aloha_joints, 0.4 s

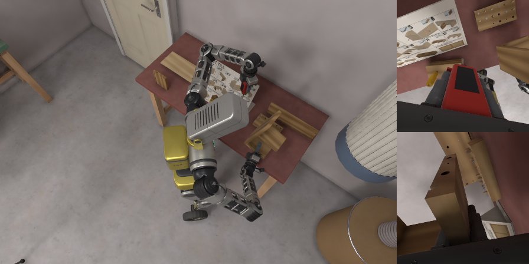R joints 52 23 -112 86 -93 -44 73, 419 84 89, 52 85 6, -16 16 -97, 18. L joints 115 71 -83 115 112 -114 64, 338 308 393, -1 -1 -100, 24 -97 0, 42. Torso joints 476. Base. Camera 4 -500 1580, 3 43 -90, 99 -11 -2
[2.001, 1.234, -1.443, 2.012, 1.962, -1.981, 1.110, 0.38, 0.908, 0.401, -1.963, 1.501, -1.624, -0.767, 1.279, 0.16, 0.476, 0.000, 0.000, 0.000]

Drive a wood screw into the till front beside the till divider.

[2.004, 1.233, -1.441, 2.012, 1.965, -1.985, 1.113, 0.29, 1.048, 0.505, -1.998, 1.509, -1.633, -0.642, 0.912, 0.00, 0.475, 0.000, 0.000, 0.000]
